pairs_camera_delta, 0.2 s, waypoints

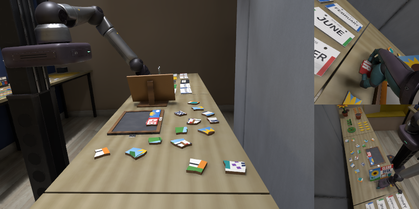R 14 -35 1272, 7 96 28, 99 -4 -12, 29, tips 16 16 107, 16 77 108, 6 43 72, -10 41 65, -22 39 58. Base. Camera 319, -7 -96 -27

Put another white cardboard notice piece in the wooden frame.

position x=+1 y=-5 z=-1 rotation rx=-0.6 ry=-0.1 rz=+0.1 grip=-15 thumb thumb_x=+0 thumb_y=+4 thumb_z=-1 index index_x=+1 index_y=-5 index_z=-1 middle middle_x=+0 middle_y=+0 middle_z=-3 ring ring_x=+0 ring_y=+0 ring_z=-3 little little_x=+1 little_y=+0 little_z=-2 | base forward=+0 left=+0 turn_left=+0.1
